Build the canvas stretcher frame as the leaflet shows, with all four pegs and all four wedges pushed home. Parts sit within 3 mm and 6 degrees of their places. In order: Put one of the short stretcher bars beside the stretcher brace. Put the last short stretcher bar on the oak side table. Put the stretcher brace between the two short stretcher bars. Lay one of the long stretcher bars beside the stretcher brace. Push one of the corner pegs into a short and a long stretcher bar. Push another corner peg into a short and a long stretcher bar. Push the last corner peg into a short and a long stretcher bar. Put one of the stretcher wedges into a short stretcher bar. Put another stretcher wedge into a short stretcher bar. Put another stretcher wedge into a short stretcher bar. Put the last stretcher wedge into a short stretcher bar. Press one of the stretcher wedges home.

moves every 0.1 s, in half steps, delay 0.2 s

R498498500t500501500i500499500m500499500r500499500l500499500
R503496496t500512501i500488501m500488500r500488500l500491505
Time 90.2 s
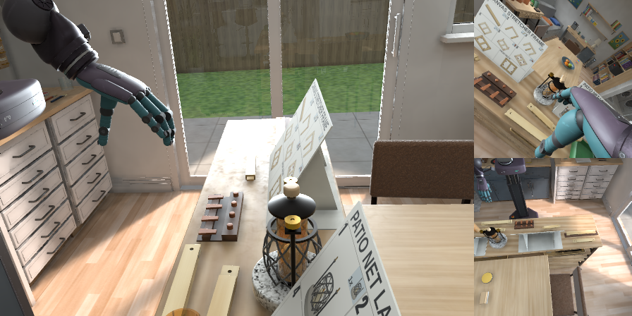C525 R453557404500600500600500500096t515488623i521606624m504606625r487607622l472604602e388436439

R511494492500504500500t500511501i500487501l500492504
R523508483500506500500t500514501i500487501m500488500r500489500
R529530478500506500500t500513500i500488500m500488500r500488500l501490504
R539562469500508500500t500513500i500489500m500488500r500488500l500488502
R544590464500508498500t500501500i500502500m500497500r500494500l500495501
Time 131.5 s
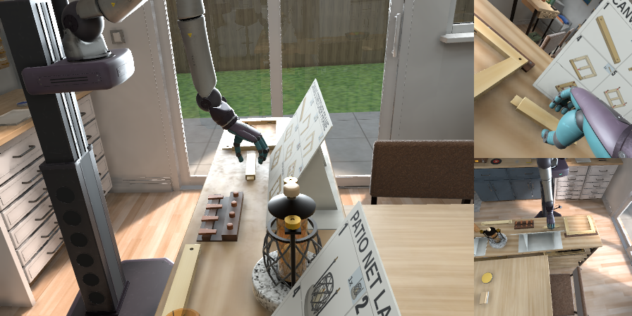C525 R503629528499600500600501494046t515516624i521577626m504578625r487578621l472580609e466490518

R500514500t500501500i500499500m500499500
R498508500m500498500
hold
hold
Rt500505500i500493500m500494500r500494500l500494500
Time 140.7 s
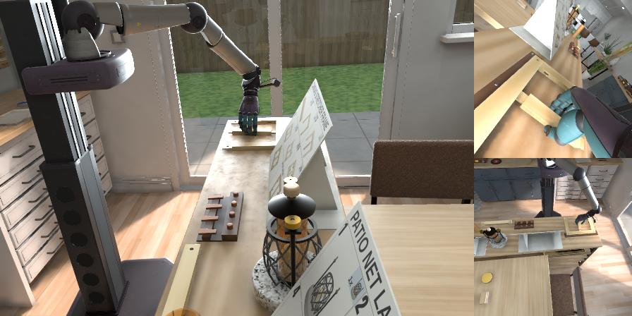C525 R509633601499600496486496401025t512526624i521566626m504565626r487565621l472560609e462523588

hold
Rt505524492i499484495r500498499
hold
Ri500485495
R494498499r500499500
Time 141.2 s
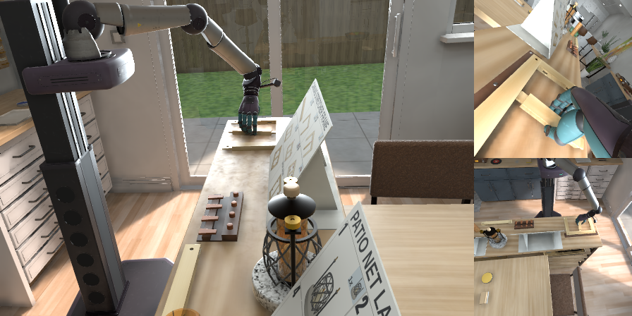C525 R508633602498600496482496402025t514526624i521566626m504565626r487564621l472560609e462524588

R492498499
R486498500
R484498500498500500500
R480496499
R482492499500502500500
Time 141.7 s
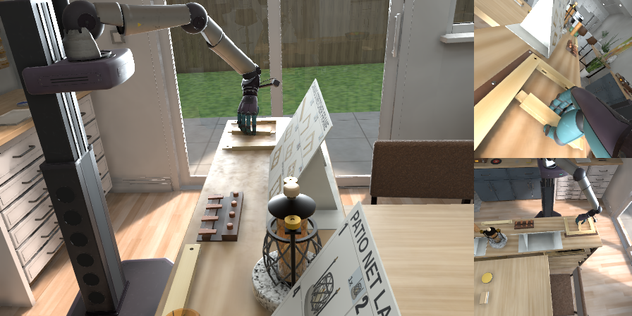C525 R507633602498600496482496402025t515526624i522566626m504565626r487565621l472560609e462523588

R486490502500504500500
R490488503500508500500
hold
hold
R498496500
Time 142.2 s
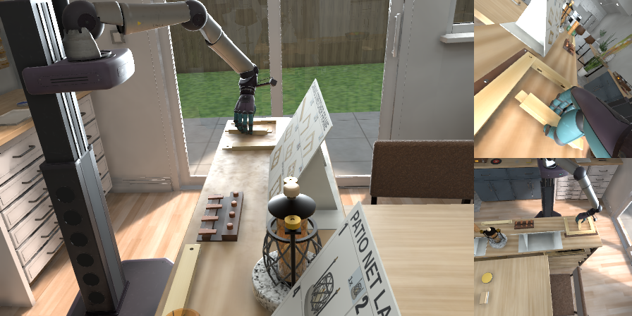C525 R504632603498600495479495402025t515526624i522566626m504565626r487565621l472560609e462521589

hold
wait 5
R499498496t504524492i498484495m500493497
R503500496502498500500
R505504495502496502500
R509506495502494502500
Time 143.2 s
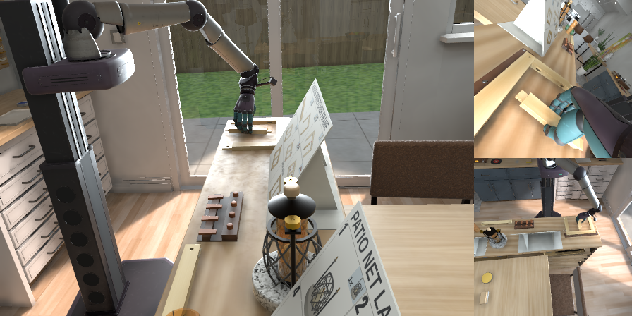C525 R504632603498600495478495403025t515526624i521566626m504565626r487564621l472560609e462521589

R509506493
R511504496t504525492i500483495
R510502497
R508502499
R508500503
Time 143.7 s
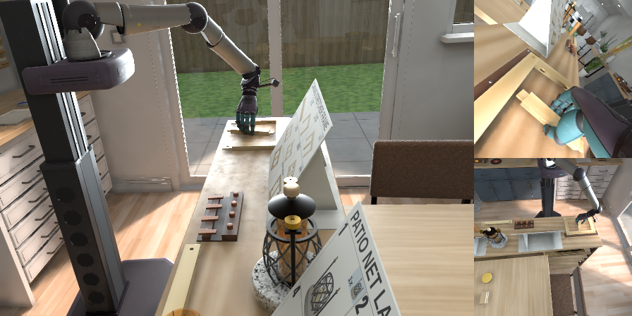C525 R507633603497600496481495402025t516526624i521566626m504565625r487564621l472560609e462523588

R506500503
R505500505t502524492
R506500503
R505498497500494500500
R503498490500488500500
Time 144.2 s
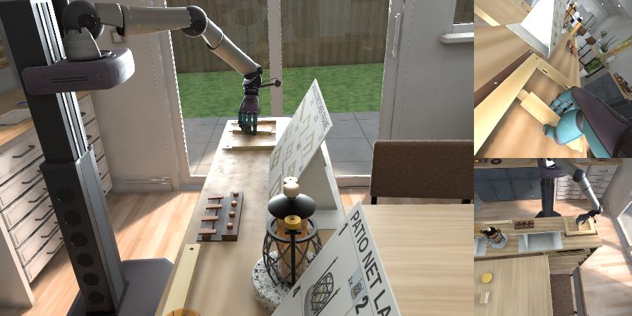C525 R508633603497600496481495402025t516526624i522566626m504565625r487564621l472560609e462526589

R502498486500484500500
R505498482500484498500
R507498481500484498500
R509498481500486498500
R498498500500502500500
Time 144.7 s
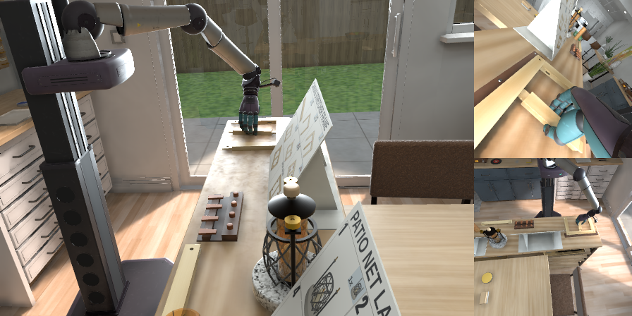C525 R509633602497600496489496401025t515526624i521566626m504565625r487564621l472560609e462524588

R499498504
hold
hold
hold
hold
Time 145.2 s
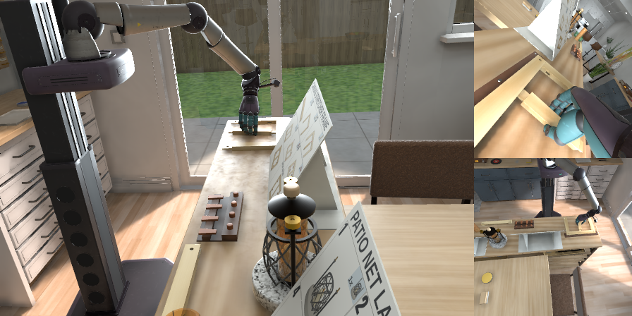C525 R509633602497600496489496401025t515526624i521566626m504565625r487564621l472560609e462523588

R498498498498500500500
R494498499496500501500
R488498500
R484498500
R480498499
R480498499
R484496500
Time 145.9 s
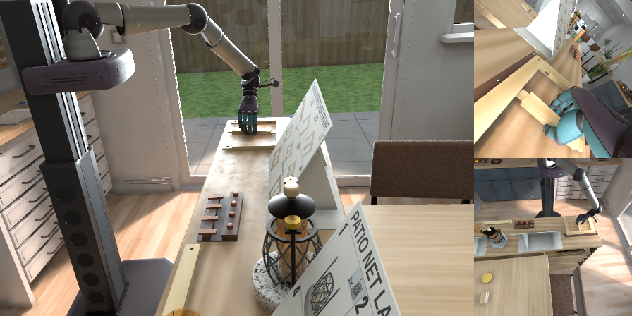C525 R507633602496600494489494401025t516526624i522566626m504565625r487564621l472560609e462524589

R490494501
R494490501500504500500
R496488501500508500500
R496490501500508500500
hold
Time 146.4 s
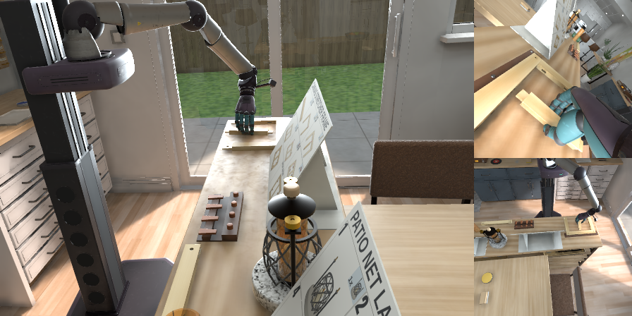C525 R505633603496600494489494401025t515526624i522566626m504565625r487564621l472560609e462521589

hold
hold
hold
Rr501498500
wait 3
R500498498
R503502496500502498500
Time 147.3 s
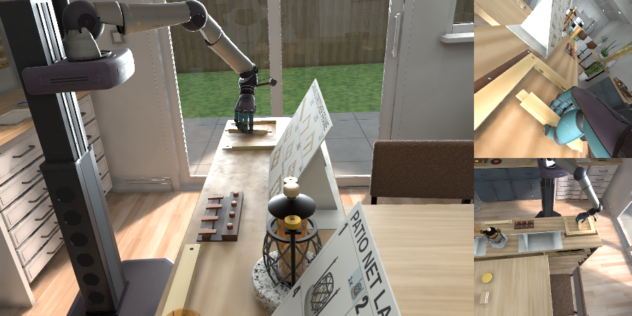C525 R505632603496600494485494401025t516526624i522566626m504565625r488564621l472560609e462522589

R507504495503502496500
R509506495
R511504496
R510502497
R510502499
R508500501
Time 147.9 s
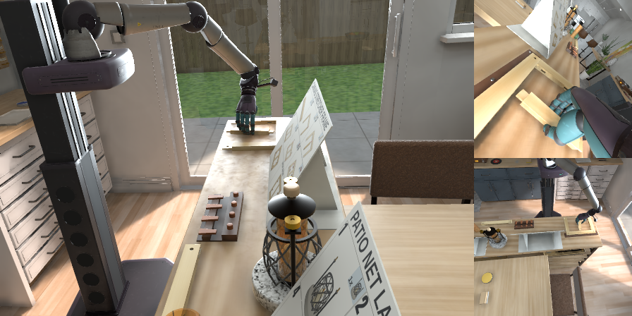C525 R506633603497600495485495401025t516526624i522566626m504565625r488564621l472560609e462523588

R506500503
R505498505
R505498505
R504498499500496500500
R501498492500492500500
